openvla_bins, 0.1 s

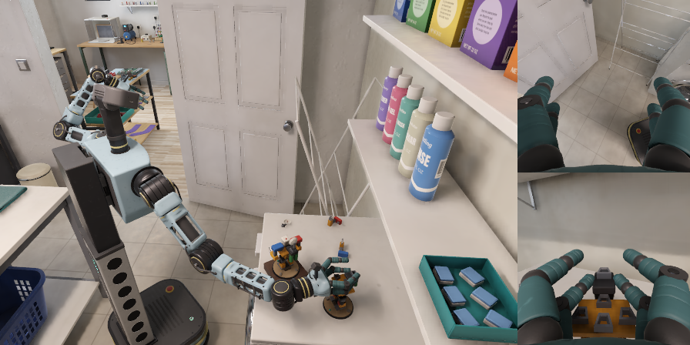R 279 306 993, 95 -25 19, 30 51 -81, 45, tips 19 -31 131, 19 30 131, -19 20 134, -19 -19 134. L -576 -359 1598, 69 39 60, 38 52 -77, 112, tips 19 66 131, 19 -66 131, -19 -66 131, -19 66 131. Base. Camera 958, -1 -84 -54

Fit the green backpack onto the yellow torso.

128 128 128 128 128 128 103 128 128 128 128 128 128 128 128 128 128 128 128 128 128 128 128 128 128 255 128 128 128 128 128 128 128 128 128 128 128 128 128 128 128
